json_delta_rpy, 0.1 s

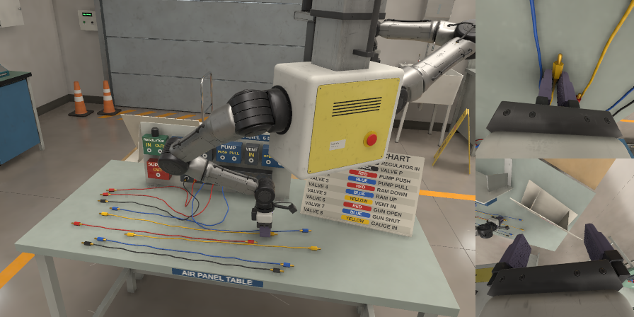R 326 -402 525, 0 0 -100, 0 -100 0, 94. L 177 83 17, -4 -6 -100, -84 54 0, 13. Base. Camera -764 652 828, 82 -39 -43, -42 -91 3

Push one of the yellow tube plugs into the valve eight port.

{"left": {"position": {"x": 3.0, "y": -1.0, "z": 9.4}, "rotation": {"roll": 0.0, "pitch": 0.0, "yaw": 4.1}, "grip": 0.00}}
